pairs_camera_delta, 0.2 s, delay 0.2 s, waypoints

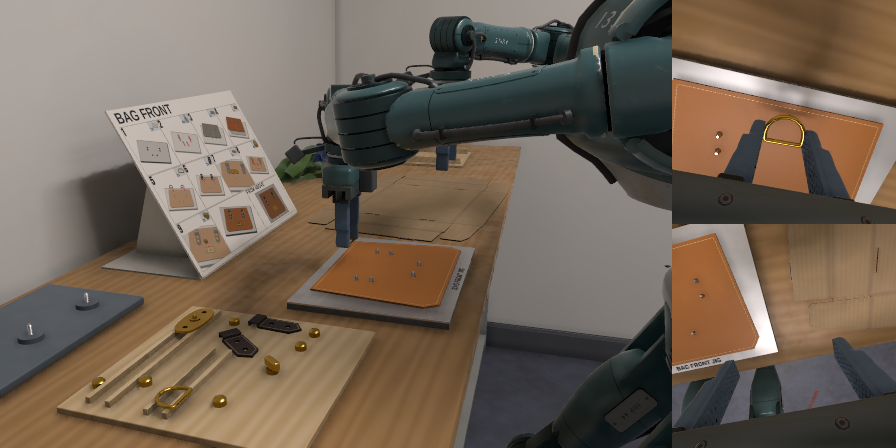R 196 -116 1116, 0 96 28, 30 -27 91, 92. L 18 19 1018, 1 96 27, 31 -26 91, 37. Base. Camera 371, -1 -96 -28

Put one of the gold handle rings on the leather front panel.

R: position x=-1 y=+0 z=+0 rotation rx=+0.0 ry=+0.0 rz=+0.0 | L: position x=+26 y=-1 z=+54 rotation rx=+0.5 ry=+0.5 rz=+0.2 grip=-11 | base forward=+0 left=+0 turn_left=+0.0
